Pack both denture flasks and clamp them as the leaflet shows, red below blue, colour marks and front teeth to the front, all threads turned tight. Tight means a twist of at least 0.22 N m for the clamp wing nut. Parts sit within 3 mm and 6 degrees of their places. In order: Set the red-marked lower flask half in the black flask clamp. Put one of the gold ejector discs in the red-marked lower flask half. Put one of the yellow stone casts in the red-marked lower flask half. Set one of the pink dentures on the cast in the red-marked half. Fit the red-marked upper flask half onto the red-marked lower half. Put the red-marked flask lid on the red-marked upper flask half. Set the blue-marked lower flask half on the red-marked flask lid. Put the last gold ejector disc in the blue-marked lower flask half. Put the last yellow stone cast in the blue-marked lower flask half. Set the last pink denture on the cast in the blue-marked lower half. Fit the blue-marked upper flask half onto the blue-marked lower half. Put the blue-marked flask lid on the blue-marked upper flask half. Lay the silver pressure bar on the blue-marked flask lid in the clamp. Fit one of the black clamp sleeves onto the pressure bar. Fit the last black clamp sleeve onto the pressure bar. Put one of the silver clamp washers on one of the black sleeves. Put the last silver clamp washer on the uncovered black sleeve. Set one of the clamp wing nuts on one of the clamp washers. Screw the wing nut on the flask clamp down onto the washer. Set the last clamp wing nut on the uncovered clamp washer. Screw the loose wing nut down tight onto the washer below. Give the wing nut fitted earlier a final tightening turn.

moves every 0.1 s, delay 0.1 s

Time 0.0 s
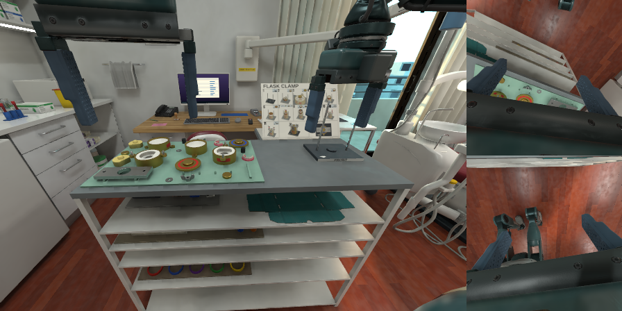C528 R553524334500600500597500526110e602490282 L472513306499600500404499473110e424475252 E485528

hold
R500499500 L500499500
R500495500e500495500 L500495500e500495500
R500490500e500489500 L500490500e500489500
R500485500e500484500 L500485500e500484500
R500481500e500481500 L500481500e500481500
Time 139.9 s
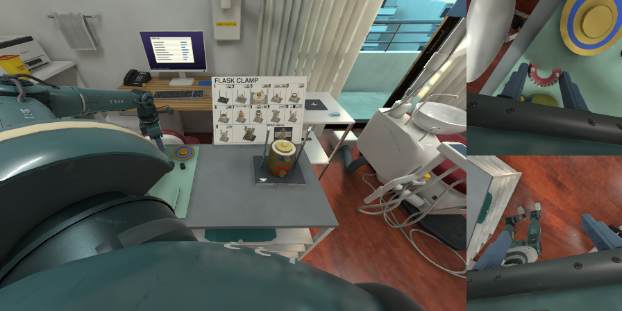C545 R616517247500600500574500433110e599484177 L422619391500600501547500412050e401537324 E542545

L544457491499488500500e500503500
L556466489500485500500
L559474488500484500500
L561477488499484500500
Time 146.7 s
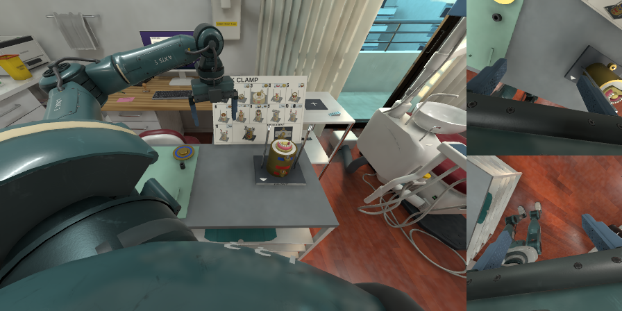C545 R616517247499600500574501433110e599484178 L484577369500600500596500529110e416537339 E542545

L439518504500490500500
L439518503500490501500
L440518503500490501500e473500465
L441518503500490500500e478502467
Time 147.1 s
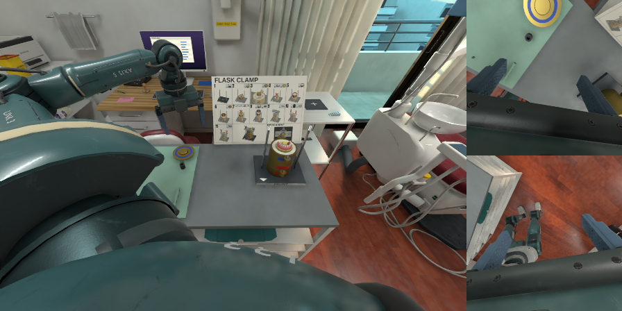C545 R616517247499600500574501433110e599484178 L457585370500600500590500543110e400536322 E542545

L441518503500490500500e481499467
L440518503500490501500e485498471
L439518503500490501500e488499474
L440518504500490500500e491498478
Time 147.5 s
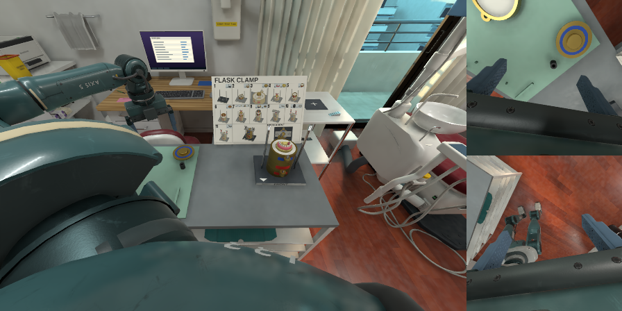C545 R616517247500600500574500433110e599484178 L431593372500600500583500556110e392536308 E542545

L440518503500490500500e493499482
L446524502501491501500e496502490
L455533502501492501500e498504496
L470537502500495501500
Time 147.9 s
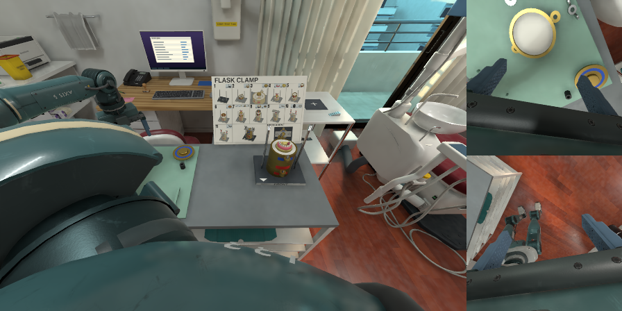C545 R616517247500600500574501433110e599484178 L406602373500600500574500568110e389536300 E542545

L486534502
L496523501
L499510500501499500500
hold
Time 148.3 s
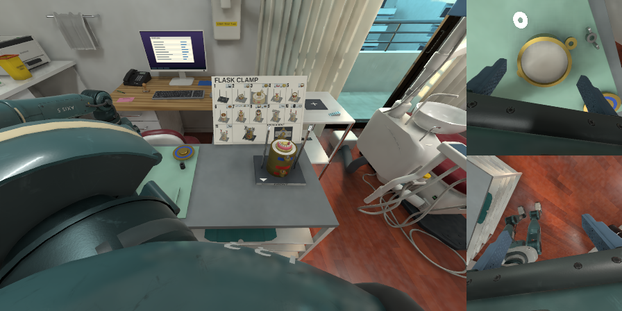C545 R616517247500600500574500433110e599484177 L397616373500600500571500571110e389537302 E542545

L500499500500500500500
hold
hold
L501506500
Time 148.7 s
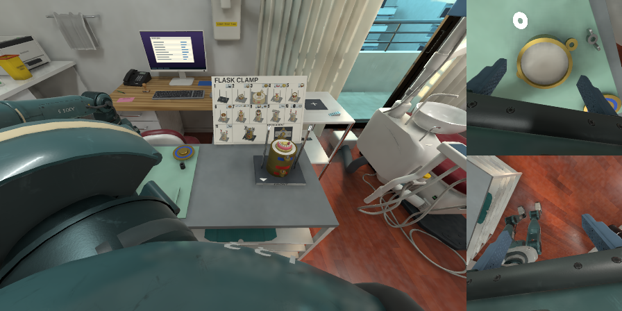C545 R616517247500600500574500433110e599484178 L397616373500600500570500571110e389537302 E542545

L501515500
L501518500
L500516500
L500513500
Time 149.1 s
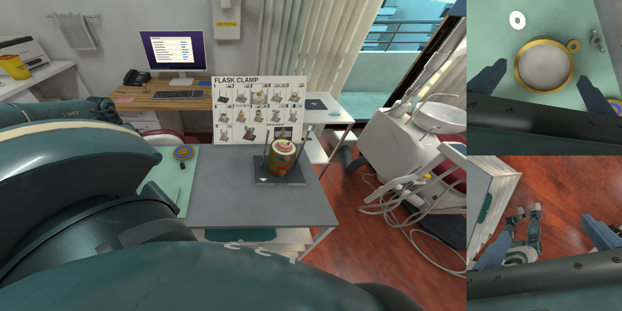C545 R616517247500600500574500433110e599484178 L397621373500600500570500571110e390538304 E542545

L500511500
L500508500e501504500
hold
hold
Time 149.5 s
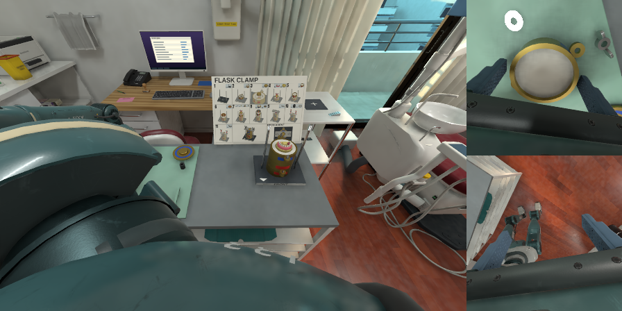C545 R616517247500600500574500433110e599484178 L397626373500600500570500571110e391539306 E542545

L500500500500500500478
L500500500
hold
hold
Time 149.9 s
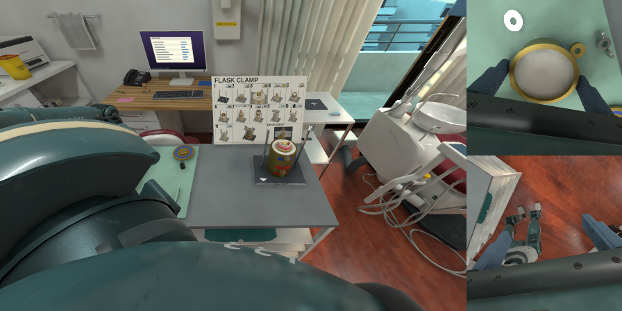C545 R616517247500600500574500433110e599484178 L397626373500600500570500571098e390539306 E542545

hold
hold
L500486500
L501469500
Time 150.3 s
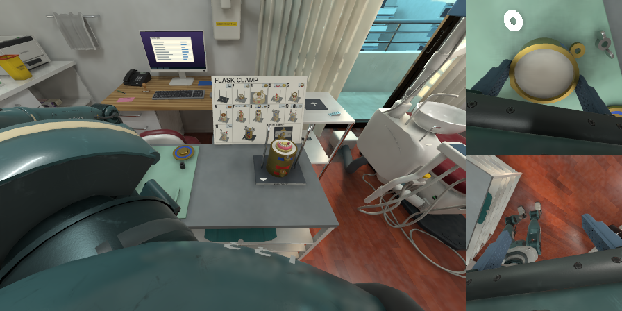C545 R616517247500600500574500433110e599484177 L397626373500600500570500571097e391539305 E542545

L502451500
L507440499500503500500e495496486
L522442499500514500500
L540452499500526500500
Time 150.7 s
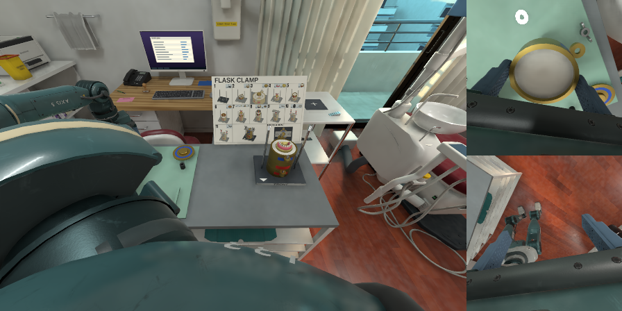C545 R616517247500600500574500433110e599484178 L400605373500600500573500568097e389537300 E542545

L553465498500535500500
L561474498500540499500
L564478497500542499500e508504521
L564479496500542500500e511504525
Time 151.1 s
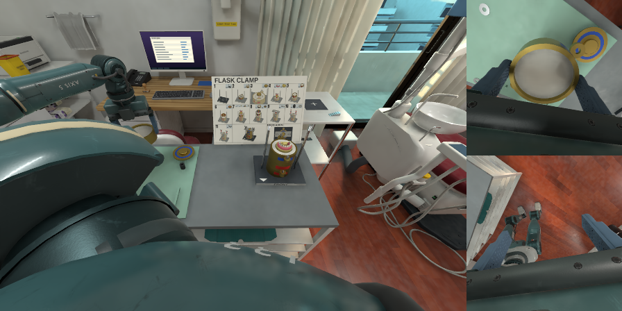C545 R616517247500600500574500433110e599484177 L423591372500600500598500521097e390535303 E542545

L564479497500541500500e515503531
L564479497499541500500e520503536
L564479497500541499500
L563479496500541499500
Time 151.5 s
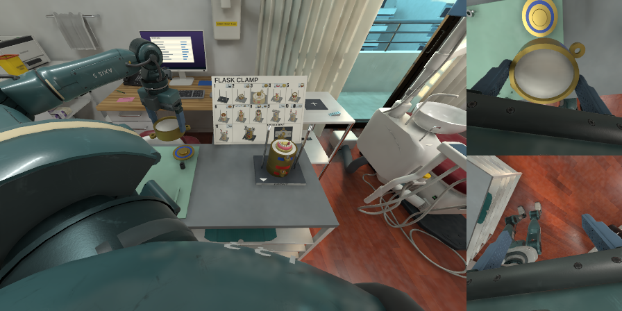C545 R616517247500600500574500433110e599484177 L450582371499600500591501459097e396536317 E542545

L562479496500541499500
L563479497500541499500
L563479497500541500500
L563479497500541500500
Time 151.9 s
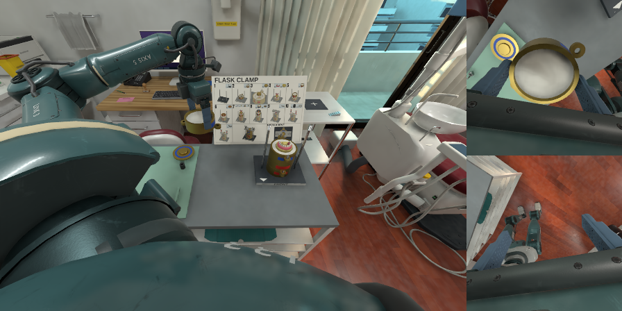C545 R616517247500600500574500433110e599484177 L478574370500600500549500413097e410537334 E542545

L563481496500539499500e552492530
L563483496501538499500
L564485496501538499500
L564488496500536499500
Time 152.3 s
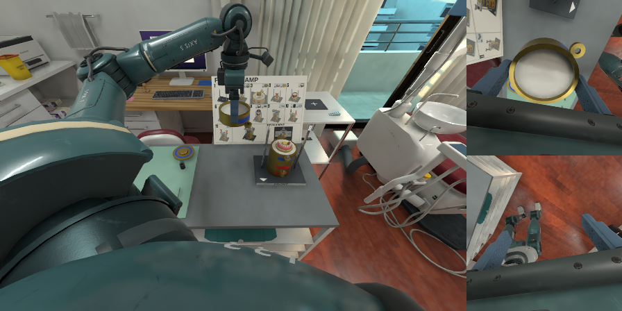C545 R616517247500600500574500433110e599484177 L505566368500600500490500400097e433534348 E542545

L565492496500533499500e557486510
L564496496501531499500e557485505
L563501497501530500500
L557511497500526500500
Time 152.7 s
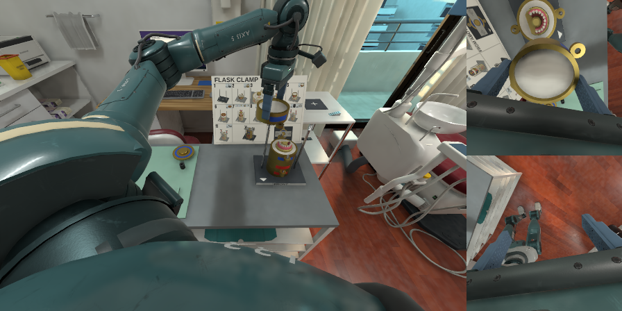C545 R616517247500600500574500433110e599484177 L534564367500600500443500418097e459530353 E542545

L536531498500516500500
L512547500
L499547501
L498535502500500499500
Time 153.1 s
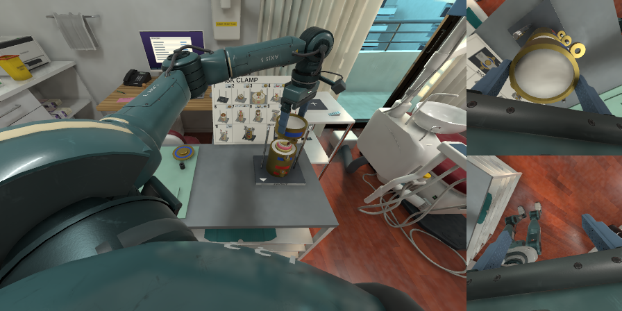C545 R616517247500600500574500433110e599484177 L547580366499600500428499431097e474534352 E542545

L499519501
L499505500
hold
hold
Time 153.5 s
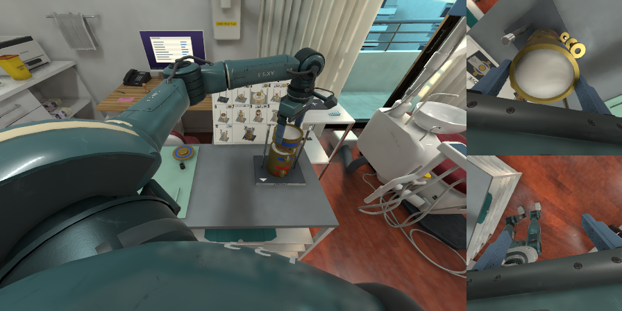C545 R616517247500600500574500433110e599484177 L547587366500600500427500431097e473539353 E542545

hold
hold
L500499499
L500501499
L500503500500501500500
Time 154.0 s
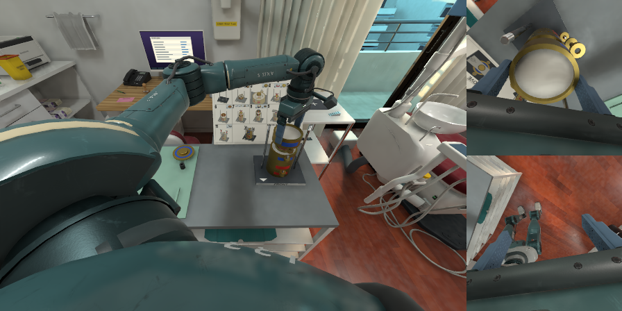C545 R616517247500600500574500433110e599484177 L547588366500600500427500431097e473539353 E542545

L500504500
L500504500500501500500
L499503499
L499503499
